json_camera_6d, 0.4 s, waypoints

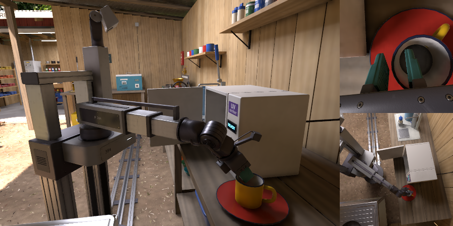R 242 198 631, 62 72 32, 23 22 -95, 29. Base. Camera 423, -2 -97 -23
{"arm": {"position": [0.242, 0.198, 0.631], "rotation": [0.756, -0.655, 0.027, 0.225, 0.222, -0.949], "gripper": 0.029}, "base": [0.000, 0.000, 0.000]}

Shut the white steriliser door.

{"arm": {"position": [0.236, 0.139, 0.617], "rotation": [0.432, -0.895, -0.115, 0.209, 0.223, -0.952], "gripper": 0.029}, "base": [0.000, 0.000, 0.000]}
